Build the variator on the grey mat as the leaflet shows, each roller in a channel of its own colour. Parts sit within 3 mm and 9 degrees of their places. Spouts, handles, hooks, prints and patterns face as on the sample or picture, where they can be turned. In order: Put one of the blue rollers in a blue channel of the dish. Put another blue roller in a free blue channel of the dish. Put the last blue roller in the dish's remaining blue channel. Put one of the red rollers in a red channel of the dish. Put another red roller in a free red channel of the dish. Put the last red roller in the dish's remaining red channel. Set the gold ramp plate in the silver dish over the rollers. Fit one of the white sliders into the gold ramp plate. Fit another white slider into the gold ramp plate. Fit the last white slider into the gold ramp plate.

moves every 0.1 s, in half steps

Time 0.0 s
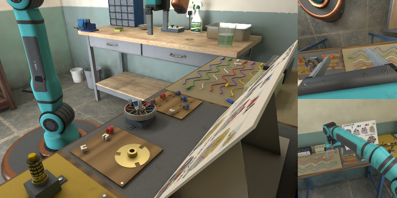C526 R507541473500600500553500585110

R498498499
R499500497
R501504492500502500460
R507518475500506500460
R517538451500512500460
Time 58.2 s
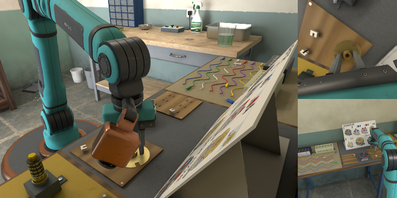C526 R486592351500600500599500514035

hold
hold
R499498502500500500484
hold
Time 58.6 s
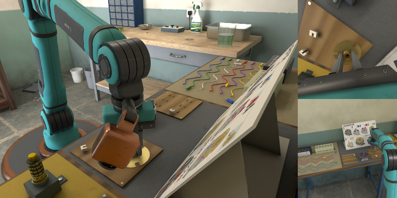C526 R486593351500600500599500514024

hold
hold
R499498502500500500494
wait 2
R499490504
R499478508500502500500
R502448524500508500500
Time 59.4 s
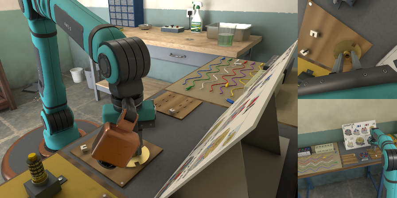C526 R486592351500600500599500513024

R503420547500518500500
R507398585500530500500
R509394622500544500500
R513414651500554500500
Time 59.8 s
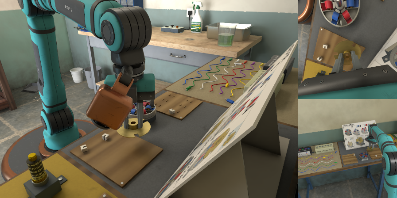C526 R487577364500600500600500496024

R512440665500560500500
R511470656502556501500
R510488637502550501500
R506504597502536501500
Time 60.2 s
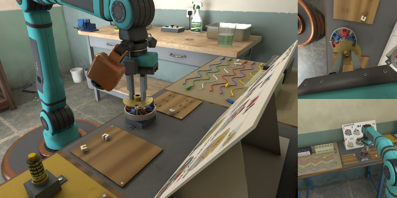C526 R489572387500600499594500467024

R504512563502522501500
R501512532
hold
R501500504500502500500
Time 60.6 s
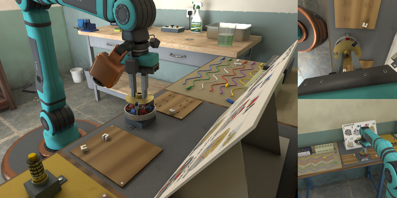C526 R489574393500600500592500461024

R499498502
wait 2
R497500501
R497502501
R498506499
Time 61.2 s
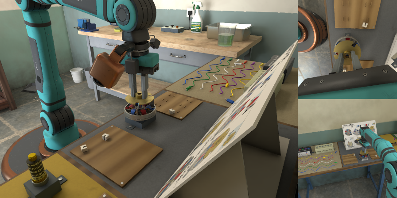C526 R489574393500600500592500460024

R500510500
R499514502
R499518502
R497520501
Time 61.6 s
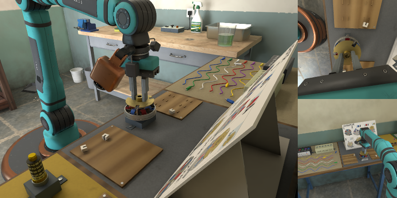C526 R489576393500600500592500460024

R497520501
R497518501
R499512502
hold
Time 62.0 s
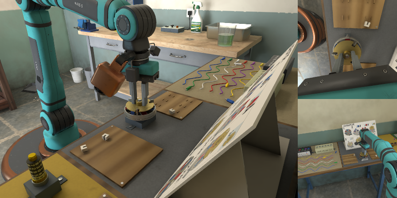C526 R489580393500600500592500460024

hold
hold
hold
R497498501500498500511
hold
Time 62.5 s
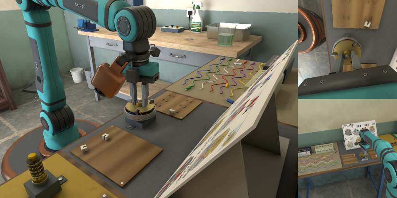C526 R489581393500600500592500461032

hold
R499498502
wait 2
R499490502
R499478502
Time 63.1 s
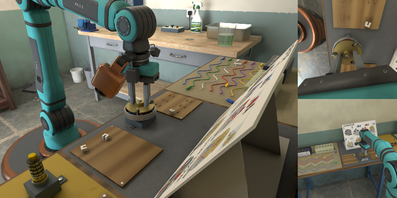C526 R489581393500600500592500461035

R497462501
R496452499500502500491
R487458489
R474472476500504500500
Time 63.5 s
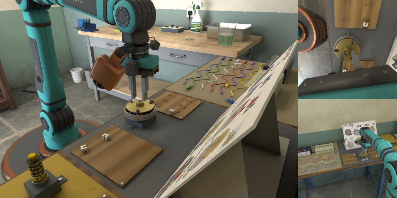C526 R489575393500600500592500461026

R452492449500506500500
R430506427500508500500
R412528406500510500500
R404548399500510500500
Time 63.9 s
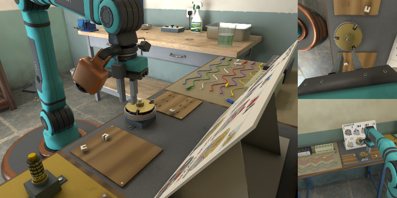C526 R480575383500600500590500457026

R411564408498510499500
R428568426
R451554453497506501500
R472536476
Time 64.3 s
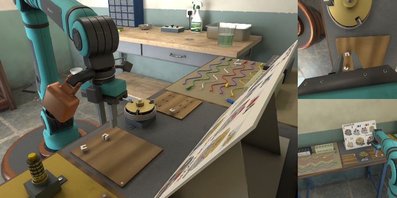C526 R468585370500600500588500453026

hold
R494506498
hold
hold
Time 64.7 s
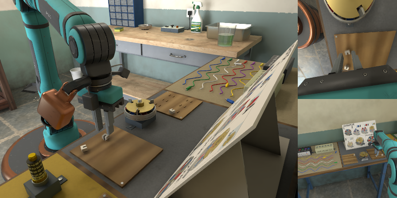C526 R466587368500600500588500452026

R499498502
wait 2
R499506502
R499512502
R499520502
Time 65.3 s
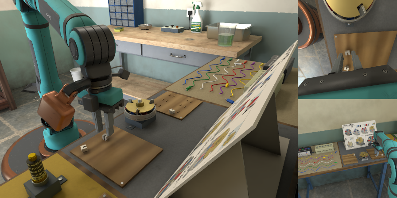C526 R466589368500600500588500452026

R499522502
R499520502
R499512502
R499506502
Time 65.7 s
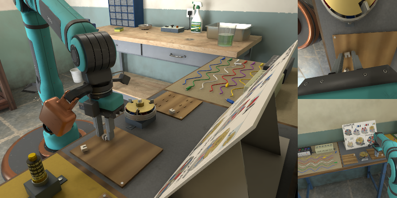C526 R466592368500600500588500452026

hold
hold
R499498502500500500483
hold
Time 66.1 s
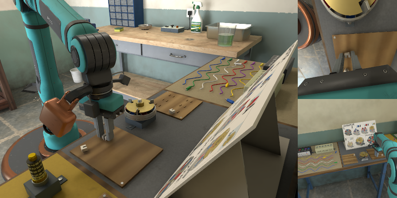C526 R466592368500600500588500452015

hold
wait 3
R499492502
R499482502
R504460506500498500500
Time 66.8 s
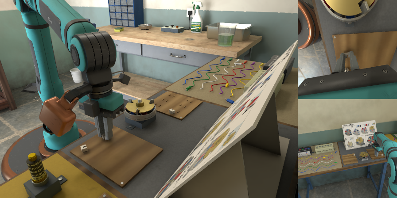C526 R466591368500600500588500452015

R514438513500494500500
R534420529500484500500
R556412545500474500500
R578422561500464500500
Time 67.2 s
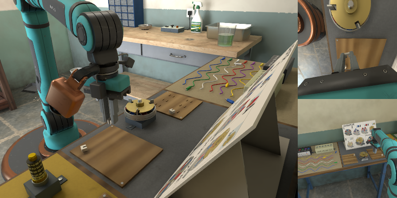C526 R472580372499600500592501460015

R590440569501458498500
R586466568501458498500
R575486558501464498500
R551502541501474498500
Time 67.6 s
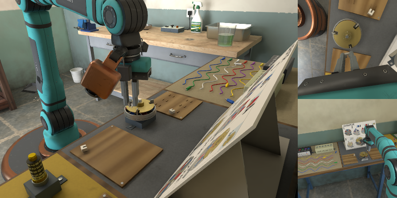C526 R485574382500600500598500481015

R531510526
hold
hold
R501500504
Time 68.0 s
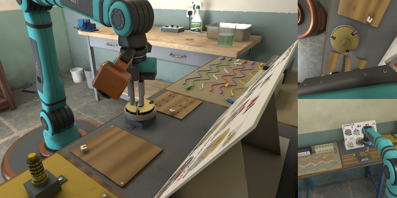C526 R488576384500600500599500485015

hold
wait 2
R499502502
R499504502
R500506500
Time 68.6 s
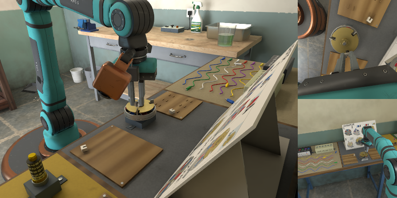C526 R488576384500600500599500485015

R497506501
R497508501
R497508501
hold
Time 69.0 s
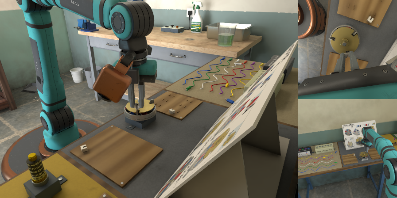C526 R488578384500600500599500485015

hold
hold
hold
R499502502
R499506502
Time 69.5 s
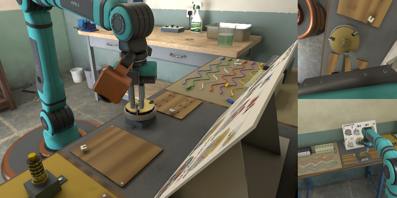C526 R488578384500600500599500485015

R499508502
R499508502
R499510502502500501500
R499512502504500499500
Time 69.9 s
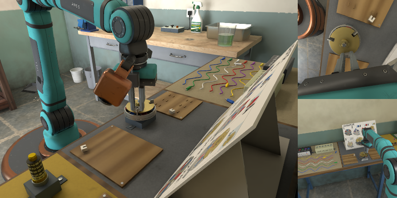C526 R488580384500600500599500485015

R499514502507500498500
R499516502509500499500
R497516501509500499500
R497518501
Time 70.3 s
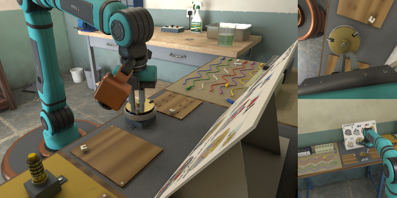C526 R488581384501600505599500485015

R497518501504500499500
hold
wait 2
R499512502
R499506502497500501500
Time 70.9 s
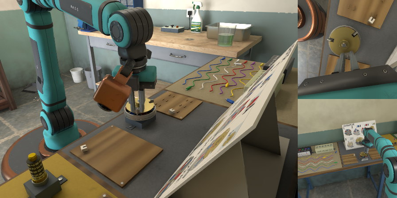C526 R488581384501600506599500485015

R499500502493500502500
R499496502489500502511
R497494501489500502500
R497494501491500501500
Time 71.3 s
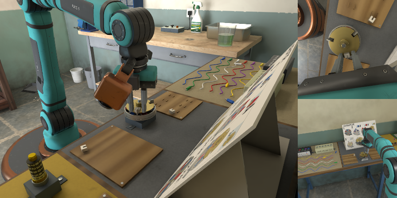C526 R488581384500600502599500485026

hold
hold
hold
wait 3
R499490502
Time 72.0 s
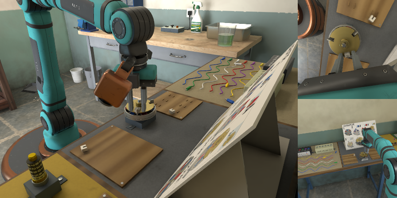C526 R488581384500600500599500485026

R499480502
R499464502
R501454503
R510458508500508500500
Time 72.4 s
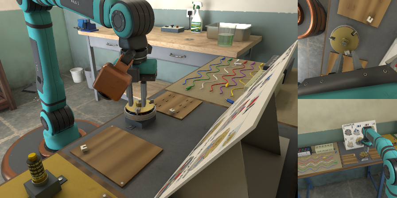C526 R488576384500600500599500485026

R524470517500520500500
R548484533500540500500
R572494548500560500500
R595504563500578500500
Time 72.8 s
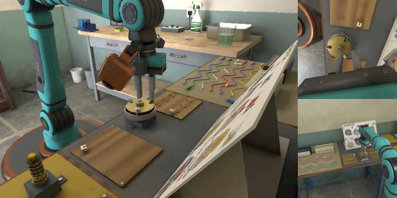C526 R494573388500600500595500469026

R609514572500588500500
R604534568500582500500
R588552558500570500500
R558564539500550500500
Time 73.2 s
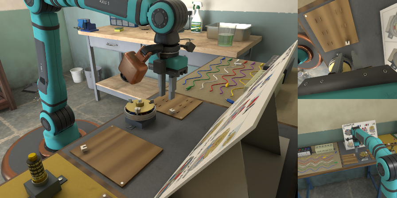C526 R512579399499600499570500428026

R534564524501530498500
R515550512
R504532506501506498500
hold
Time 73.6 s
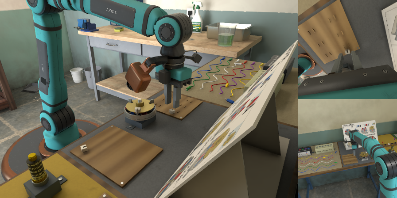C526 R515587401500600500562500422026

hold
hold
hold
R500506500
R498512499
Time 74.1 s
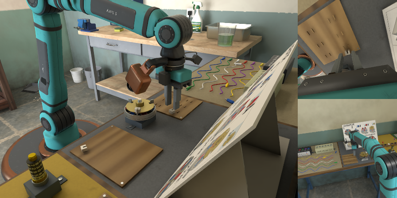C526 R515588401500600500562500422026

R498520499
R497522501
R499520502
R499514502
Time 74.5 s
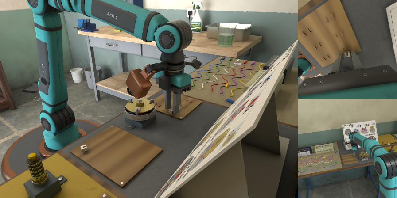C526 R515591401500600500562500422026

hold
hold
hold
R497498501500500500483
hold
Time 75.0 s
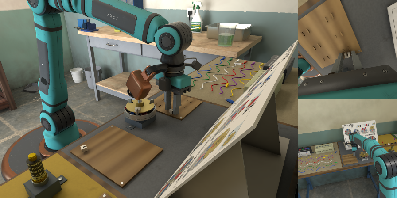C526 R515592401500600500562500422020

hold
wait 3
R500492500
R498482499500498500500
R492458499500488500500
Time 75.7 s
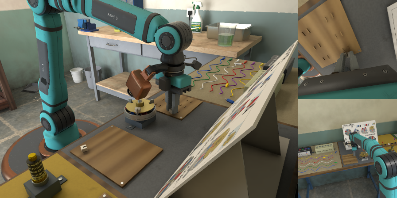C526 R515592401500600500562500422015

R483432500500476500500
R468410500500454500500
R456400498500434500500
R444412496500414500500
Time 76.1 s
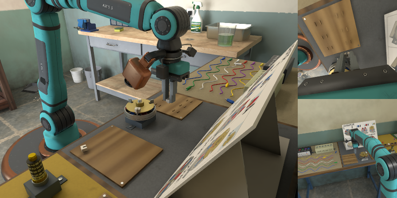C526 R511580400500600500577500436015

R436432495500402500500
R432460495500394500500
R429478497500392500500
R429490497500390500500
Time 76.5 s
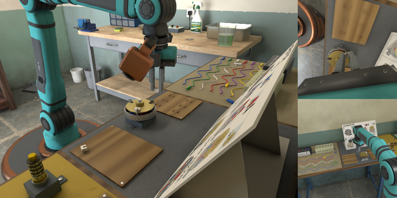C526 R501572400500600500599500485015

R429496497500390500500
R431498497500390500500
R431498497500392500500
R436498497500400500500
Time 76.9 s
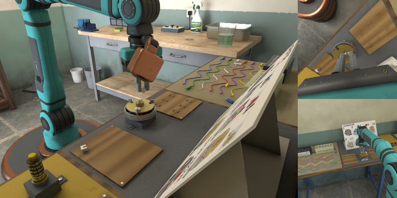C526 R492572399500600500593500537015

R444500497500414500500
R458508498501436498500
R473518499500456500500
R485522501
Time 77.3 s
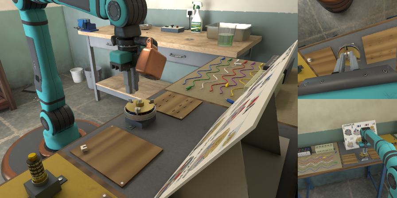C526 R483573398500600500565500576015

R491522501
hold
R497506501
hold
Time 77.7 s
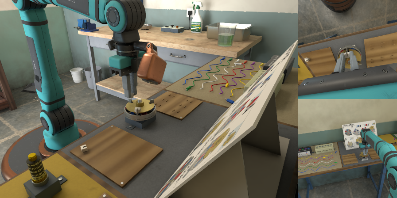C526 R482576398499600500562500579015

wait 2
R499500502
R499502502
R499506502
R497506501
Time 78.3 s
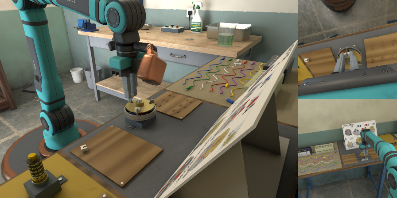C526 R482576398499600500562500578015

R497508501
R497506501
R499504502
hold
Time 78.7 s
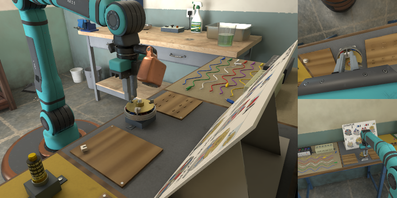C526 R482578398499600500562500578015

hold
hold
R499502502
R499506504
R499510504
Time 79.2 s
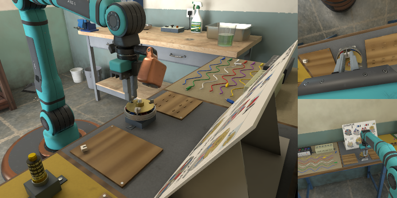C526 R482578398499600500562500578015

R499510502499500497500
R499510502
R497512501498500495500
R497514501496500494500
